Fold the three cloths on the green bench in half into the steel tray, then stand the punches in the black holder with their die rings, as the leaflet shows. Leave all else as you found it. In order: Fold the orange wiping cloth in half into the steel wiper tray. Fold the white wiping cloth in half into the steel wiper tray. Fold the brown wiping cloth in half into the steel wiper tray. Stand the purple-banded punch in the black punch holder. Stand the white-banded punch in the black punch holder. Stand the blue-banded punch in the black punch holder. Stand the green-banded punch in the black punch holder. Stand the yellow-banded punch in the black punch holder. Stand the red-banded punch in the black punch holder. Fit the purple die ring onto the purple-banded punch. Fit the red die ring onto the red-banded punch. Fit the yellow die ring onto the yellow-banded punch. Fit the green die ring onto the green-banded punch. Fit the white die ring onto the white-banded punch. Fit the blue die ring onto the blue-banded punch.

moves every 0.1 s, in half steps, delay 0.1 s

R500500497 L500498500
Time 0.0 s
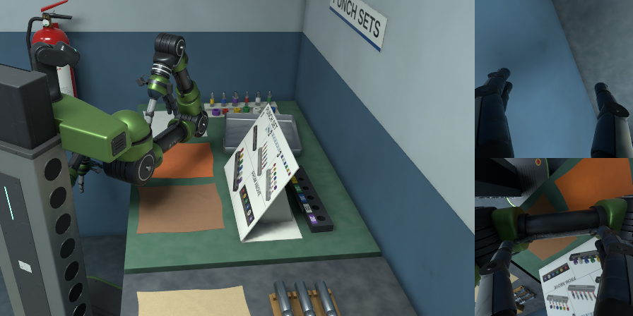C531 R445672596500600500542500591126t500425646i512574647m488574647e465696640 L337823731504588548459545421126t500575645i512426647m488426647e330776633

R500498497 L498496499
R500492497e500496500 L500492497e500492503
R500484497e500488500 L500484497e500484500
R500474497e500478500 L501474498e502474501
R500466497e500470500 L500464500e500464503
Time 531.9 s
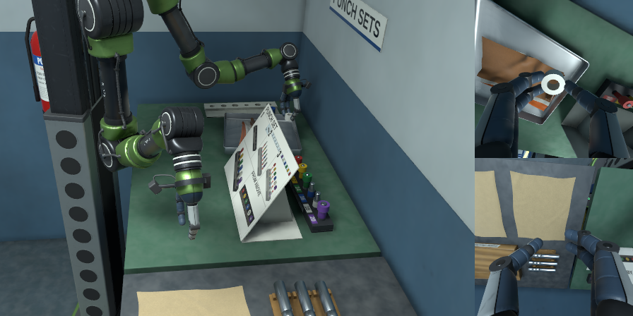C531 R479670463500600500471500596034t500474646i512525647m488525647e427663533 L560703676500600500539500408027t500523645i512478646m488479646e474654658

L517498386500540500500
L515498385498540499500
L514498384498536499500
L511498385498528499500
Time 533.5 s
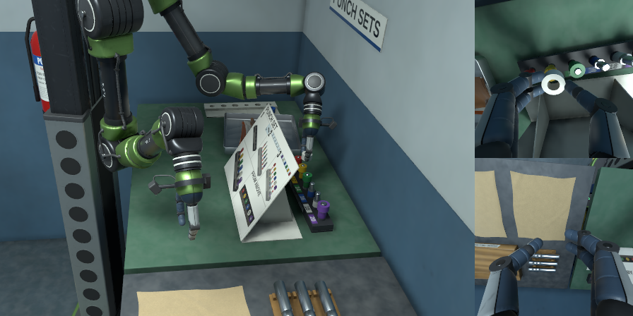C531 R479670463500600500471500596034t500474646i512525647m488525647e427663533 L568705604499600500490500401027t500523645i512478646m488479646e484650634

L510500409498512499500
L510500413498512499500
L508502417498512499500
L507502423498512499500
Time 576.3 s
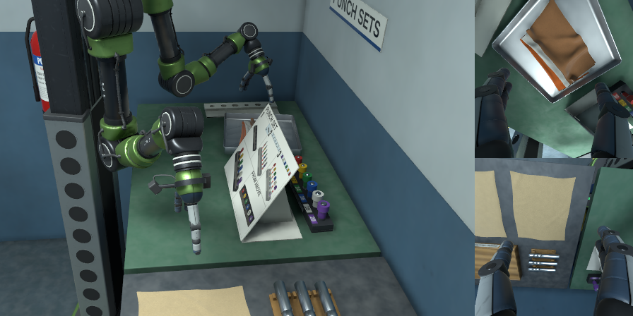C531 R479670463500600500471500596126t500425646i512574647m488574647e427663533 L527689694501600500573500432126t500576645i512426646m488426646e451662653

done
